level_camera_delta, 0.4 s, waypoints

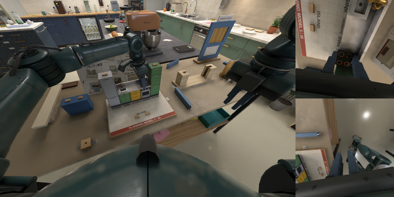R 265 235 201, 0 100 1, 49 1 -87, 16. L -28 340 435, 13 99 5, -37 1 93, 39. Base. Head 0 47. Camera 467, 0 73 68, 100 0 0

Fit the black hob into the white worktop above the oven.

R500500500501500500500 L500502500500500500515 B499500500
